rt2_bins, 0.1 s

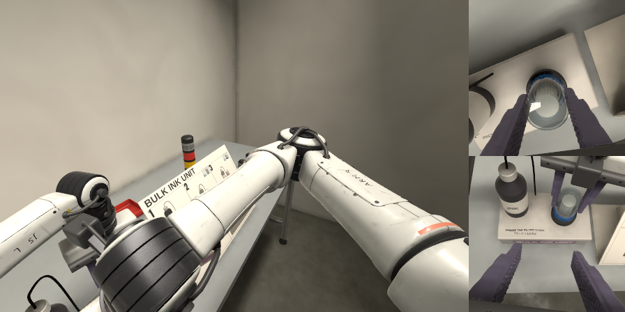R 393 -37 221, 50 13 -86, 26 -97 0, 70. L 544 -36 118, 0 0 -100, 16 -99 0, 51. Base. Camera 141 -57 593, 70 -56 -44, -63 -78 0

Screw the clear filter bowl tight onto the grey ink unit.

0 128 128 128 128 128 128 115 128 128 128 128 128 86 174 128 128 128
